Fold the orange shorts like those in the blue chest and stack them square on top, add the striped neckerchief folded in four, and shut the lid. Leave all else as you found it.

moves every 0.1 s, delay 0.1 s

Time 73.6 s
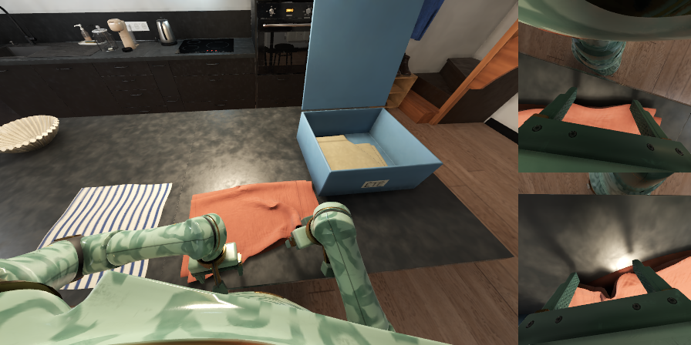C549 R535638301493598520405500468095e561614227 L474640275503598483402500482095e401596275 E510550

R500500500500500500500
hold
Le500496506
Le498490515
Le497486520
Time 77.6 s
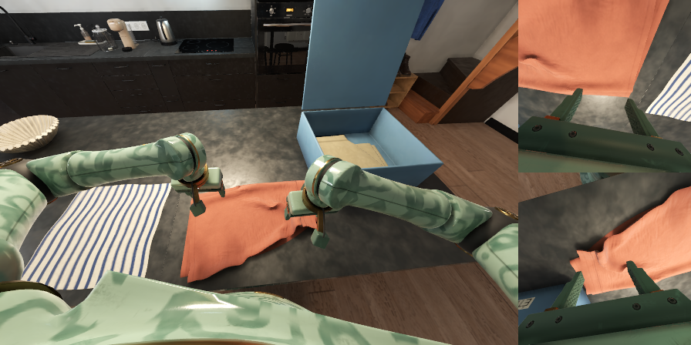C549 R530610307498598520401500489076e600573280 L462609323498597523400498501076e392563298 E510550

R491503496498500500500 L503501505495529503500
R492503495498500500500 L504500506496529503500
R492503495498500500500 L504500506496529503500
R492504496498500500500 L504500505496529503500
R492504496498500500500e492505501 L503500505496529503500e507505502
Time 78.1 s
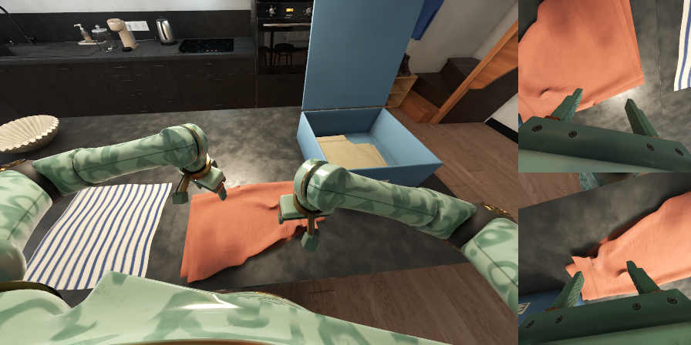C549 R525612305498599516401500489076e596573283 L464609326503599514414495551076e393564299 E510550

R492503495498500500500 L503500505496529503500e508506503
R492503495498500500500 L503501505496529503500
R492503495498500500500 L503501506496530503500
R492503496498500500500 L503500506496529503500
R492503496498500500500 L503500505496529503500
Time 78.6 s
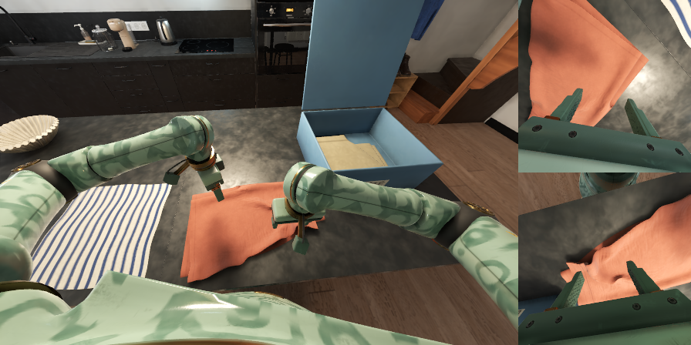C549 R521614303499599513401500489076e592574284 L466610329503600505453497588076e397566301 E510550

R492504495498500500500 L504501505496529503500
R489505495498500500500 L507503507498530502500e515508505
R486506495498500500500 L511505508500531501500e517513503
R485506495498500500500 L513507509500532500500
R485506495498500499500 L513508509500532500500
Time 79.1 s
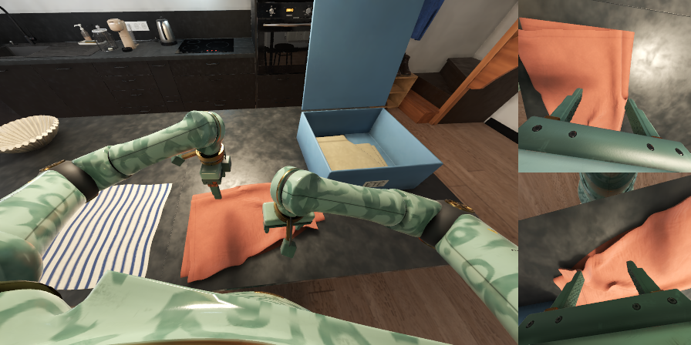C549 R515617301499600509401500489076e587576285 L469612333500600500506500600076e404569304 E510550

R485506495497500500500 L514508509500532500500
R485506495497500500500 L514508509501531500500
R484507495 L514507509501532500500e519515500
R484507495498500500500 L513507509501532500500
R485506495498500500500e485508500 L513507509500532500500
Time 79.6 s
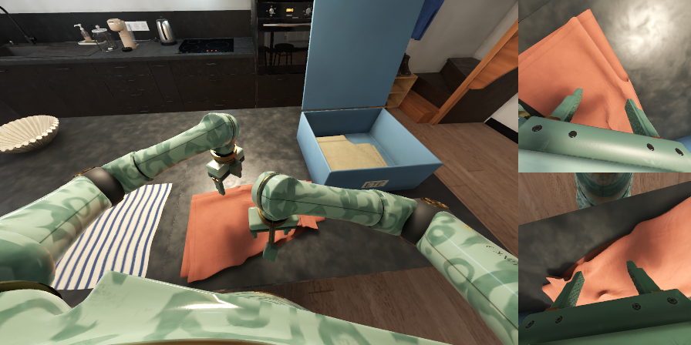C549 R507621298500600505401500489076e579577287 L477616338500600500560500580076e413576305 E510550

R485506494498500500500e485507499 L513507509500532500500
R485506494498500500500e485506499 L514508508500532500500
R486507495498500500500 L513508508501530499500
R488509496 L512512506501523499500
R491512498 L510516504501516500500
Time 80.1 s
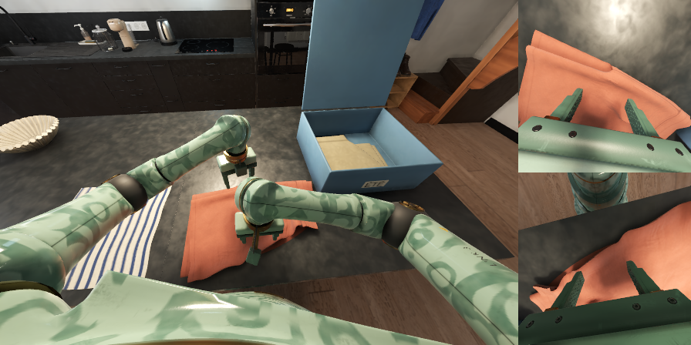C549 R500624296500600500401500490076e571580287 L483621343500600500593500536076e424581305 E510550

R492513498 L509519503500512500500
R493514498 L509519503500511500500
R493513498 L509519503501511500500
R493512498 L509518503501510500500
R496508499 L506511501501506500500
